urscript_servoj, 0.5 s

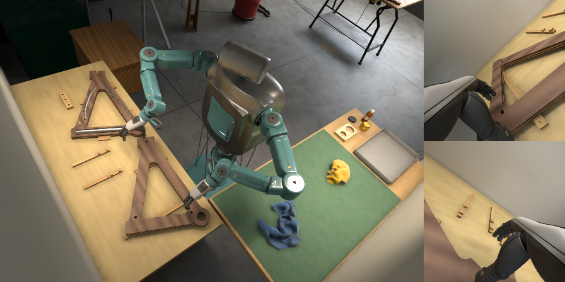R joints 98 36 -101 108 47 -84 99, 551 -163 92, 4 0 -100, 94 -35 4, 79, tips 15 0 125, 21 94 126, 4 94 125. L joints 85 68 -83 125 50 -71 65, 488 286 105, 0 0 -100, -100 -5 0, 80, tips 15 1 124, 21 -94 125, 4 -94 126. Torso joints 290. Base. Camera 916 654 1275, -46 -40 -79, -79 59 16
servoj([1.7114, 0.6214, -1.7565, 1.8852, 0.8269, -1.4615, 1.7327]) # right
rq_move(45) # right
set_thumb([0.015, 0.000, 0.125]) # right
set_index([0.021, 0.094, 0.126]) # right
set_middle([0.004, 0.094, 0.125]) # right
servoj([1.4869, 1.1938, -1.4539, 2.1780, 0.8726, -1.2350, 1.1393]) # left
rq_move(42) # left
set_thumb([0.015, 0.001, 0.124]) # left
set_index([0.021, -0.094, 0.125]) # left
set_middle([0.004, -0.094, 0.126]) # left
set_torso([0.290])
set_base([0.000, 0.000, 0.0000])

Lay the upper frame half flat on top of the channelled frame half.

servoj([1.6644, 0.1124, -1.7000, 1.3442, 0.9176, -1.5848, 1.8282]) # right
rq_move(43) # right
set_index([0.021, 0.095, 0.126]) # right
set_middle([0.004, 0.095, 0.125]) # right
servoj([1.4568, 1.0998, -1.4798, 2.1778, 0.8068, -1.2446, 1.1874]) # left
set_middle([0.004, -0.095, 0.126]) # left
